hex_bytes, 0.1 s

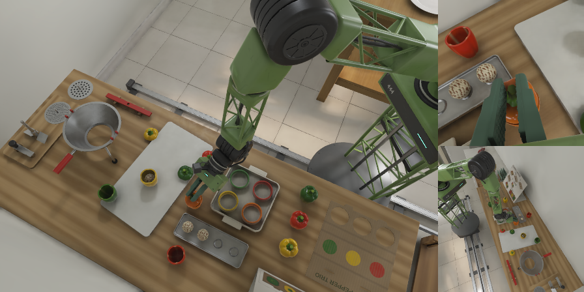R -92 969 280, -60 57 -56, -68 0 73, 14. Base. Camera 1055, 0 90 44, 100 -1 0

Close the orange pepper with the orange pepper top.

7F57FC807800800800E3B800800800
